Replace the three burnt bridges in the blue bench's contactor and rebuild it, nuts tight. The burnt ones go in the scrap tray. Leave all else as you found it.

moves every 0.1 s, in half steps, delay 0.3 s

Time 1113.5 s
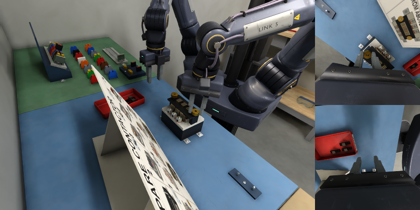C538 R503597415500600500584500555038e517504484 L537594362500600500409501541023e609507364

L503500500500546500500
L503500500500510500500
L503500500500468500500
L502498501500436500500
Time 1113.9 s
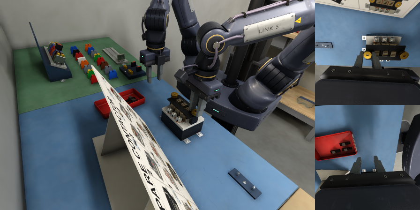C538 R503597415500600500584500555038e517504484 L537594362500600500456500590023e610509360

L500498503500410500500
L500498503500390500500
L502498501500384500500
L500498500499380502500
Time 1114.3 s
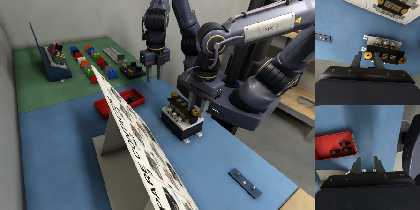C538 R503597415500600500584500555038e517504484 L537594362501600500431501572034e610509361

L502498501499378502500
L503498502500382500500
L502500501500382500500
L499500502500384500500
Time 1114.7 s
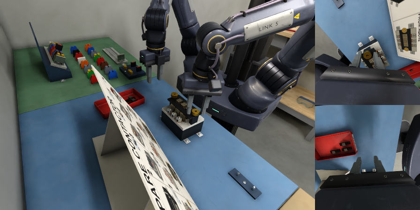C538 R503597415500600500584500555038e517504484 L536594362500600500400500493034e609506365

L502498501500384500500
L502498501500382500500
L502498501500380500500
L502498501500382500500
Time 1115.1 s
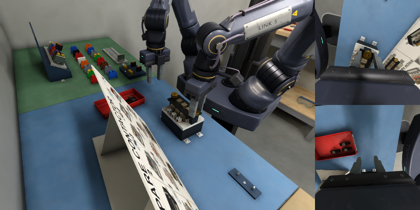C538 R503597415500600500584500555038e517504484 L536594362500600500442500418034e608504369

L502500501500380500500
L502500501500380500500
L502498501500380500500
L502498501499382502500
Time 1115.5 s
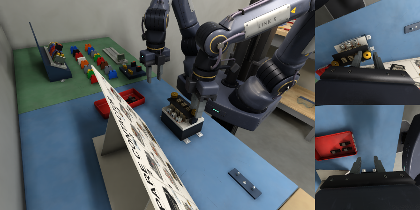C538 R503597415500600500584500555038e517504484 L537594362500600500528500404034e607503373

L502500501499382502500
L502500501500380500500
L502498501500382500500
L502498501500384500500
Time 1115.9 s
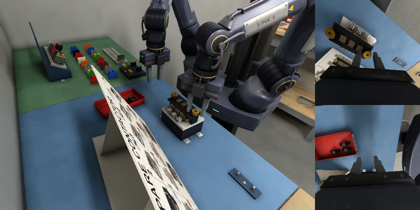C538 R503597415500600500584500555038e517504484 L537594362500600500592500462034e606501377

L502498501500384500500
L502498501500386500480
L502498501499398502500
L502500501499416502500
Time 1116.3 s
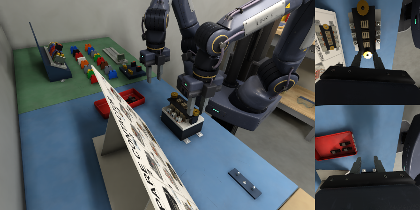C538 R503597415500600500584500555038e517504484 L537594362500600500588500548034e604500382

L503500500500454500500
hold
L502498501500498500500
hold
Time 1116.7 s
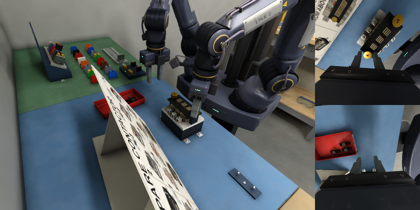C538 R503597415500600500584500555038e517504484 L537594362500600499537500593030e602500386

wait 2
L502498501500546500500
L500498500500592500500
L502498501500608500500
L502498501500608500500
